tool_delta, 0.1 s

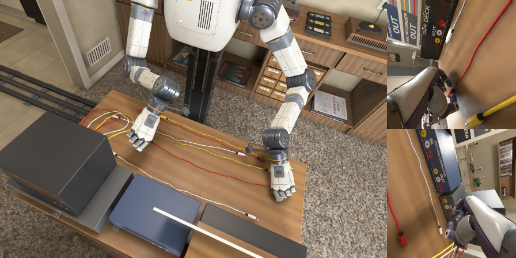R -134 671 443, -53 85 3, -7 0 -100, 5, tips 17 32 107, 18 61 108, 6 44 74, -10 40 66, -21 39 59. L 422 771 318, 54 83 -15, 26 1 97, 10, tips 18 -29 107, 18 -65 108, 6 -44 73, -10 -40 64, -22 -39 59. Camera 1572, 8 79 61, 99 -10 0

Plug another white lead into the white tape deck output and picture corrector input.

R500500500500500500499t500500500i500500500m500500500r500500500l500500500 L496500494500500500499t500500500i500500500m500500501r500500502l500500501
